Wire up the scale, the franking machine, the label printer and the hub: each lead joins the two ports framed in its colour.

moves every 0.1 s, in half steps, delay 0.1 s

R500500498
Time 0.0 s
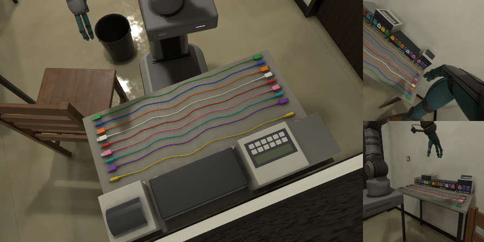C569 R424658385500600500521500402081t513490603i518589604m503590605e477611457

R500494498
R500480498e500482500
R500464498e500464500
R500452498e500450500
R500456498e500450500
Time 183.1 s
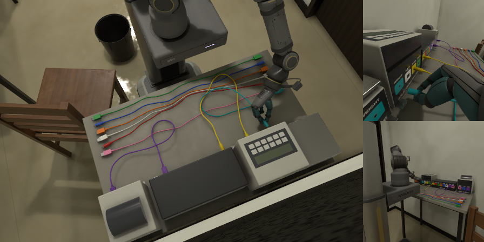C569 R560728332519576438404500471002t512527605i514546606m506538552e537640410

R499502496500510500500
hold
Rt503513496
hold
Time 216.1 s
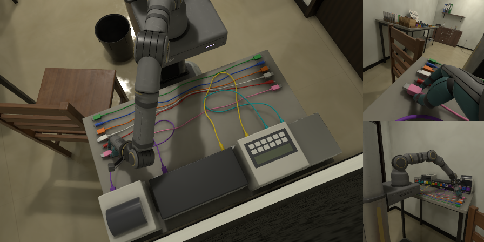C569 R424736308451584478460500592004t513527604i513551605m505537555e472651357

R507430493500470500500t501513496i502487495m500500498
R511430492500464500500m500501498
R514440490500458500500
R516458490502456500500
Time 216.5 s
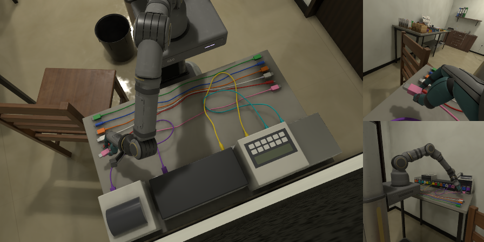C569 R425725307456584470444501583005t513527604i513551605m505538553e474641361

R518478488502456498500
R518492488502458498500
R518500486500458498500
R518502486500458500500e518476517
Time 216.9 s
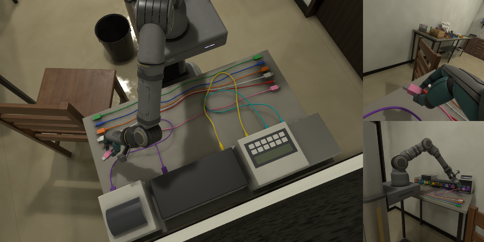C569 R429722304467585459422500563005t513527604i513551605m505538553e477631366

R520502487500456500500
R520502489500456500500
R520500487500456500500
R518502486500458500500
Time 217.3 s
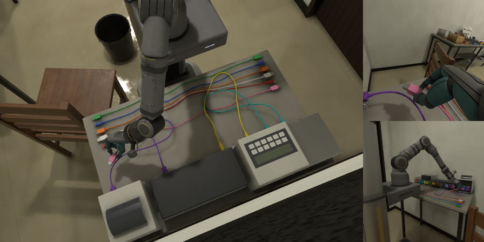C569 R433722302479585452408500540005t513527604i513551605m505538553e479627369

R520502485502458500500
R518502486502458498500
R518502486502456498500
R518502486500456500500
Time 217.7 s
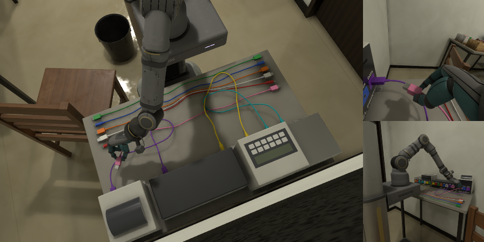C569 R437722299493586449401500514005t513527604i513551605m505538553e480624371

R518502484500456500500
R521504483500458500500
R522510475502458500500
R525514469502458500500
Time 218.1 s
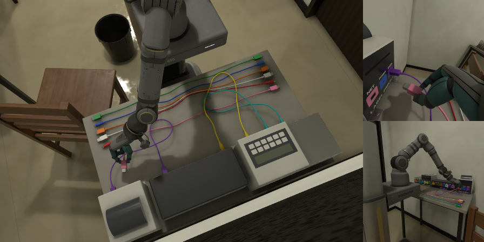C569 R440723297504586448400500491005t513527604i513551605m505538553e481624372

R525518463500462500500
R524520463500468498500
R518518470500476500500
R512512475500484500500
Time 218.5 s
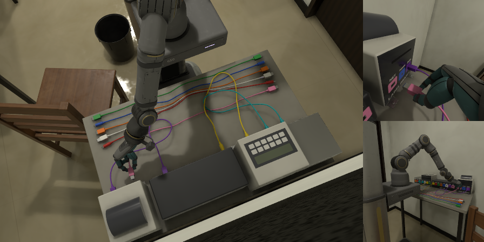C569 R445727290516586452405500468005t513527604i513551605m505538553e478627369

R506506487
R503502492500496500500t502514495
hold
R500500500
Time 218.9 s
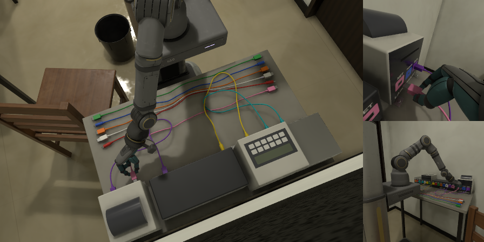C569 R446728288518586453407500464005t513527604i513551605m505538553e477628368

hold
R500500500
R501500492
R500502486
R502502484
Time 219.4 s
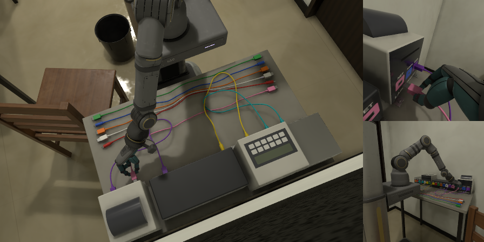C569 R446728288518586453407500464005t513527604i513551605m505538553e477628368

R502502486498502500500
R504500488
R503500490
R505500493500506500500
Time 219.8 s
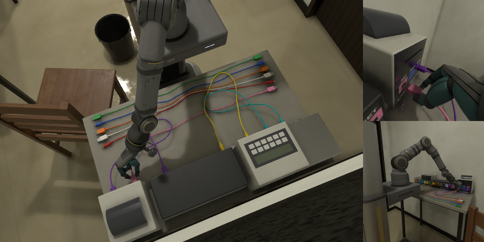C569 R447728286518586452406500465005t514527604i513551605m505538553e478629367

R507500493500510500500
R509498493500510500500
Rt503517495i503484494
Rt503520493i503481492
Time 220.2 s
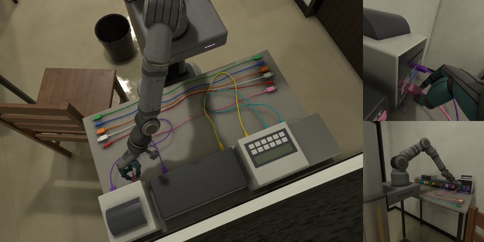C569 R448728285515586451405500469005t512527604i513551605m505538553e483631366

Rt504522491i504478490
Rt504525489i505476488
Rt505531484i506470483
R503502492500498500500t506537478i508464476
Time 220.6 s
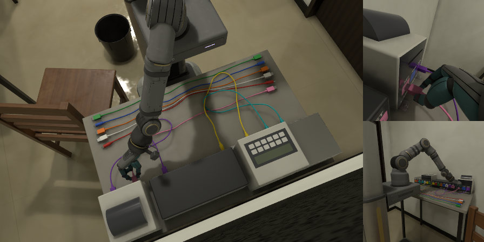C569 R448728284515586451405500470004t513528604i513551605m505538553e483631366

R504502488500496500500t507538477i509463475
R506502485500500500500
R508502485500508500500e537518493
R512500484500512500500e544520492
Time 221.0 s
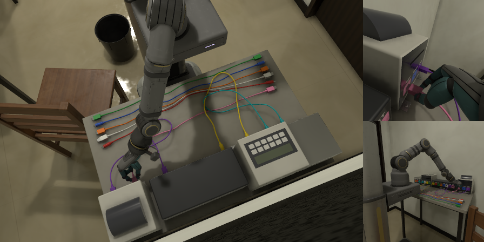C569 R448728283515586451405500470003t512529604i513551605m505538553e485632366

R515500482500512500500e537520493
R515502480500508500500e517514494
R517502480500506500500
R512502484
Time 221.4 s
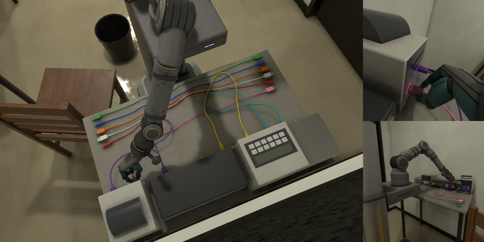C569 R449728282512586450403499476003t510529603i513551605m505538553e489634365

hold
Rt511535478i509462474
hold
hold
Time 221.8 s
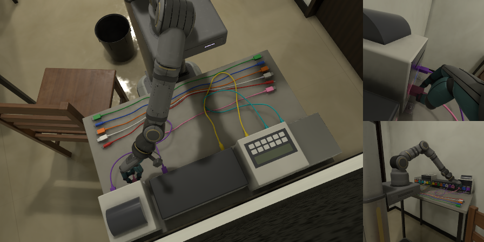C569 R449728282510586450402499478002t508530603i513552605m505538553e489635365

R503500492490492497500t507519492i504478490e520506501
R495502503486490496500t500499500i500499500
R492502511485486494500i500501500e467482505
R492498515481484491500t500499500i499501500e418468510
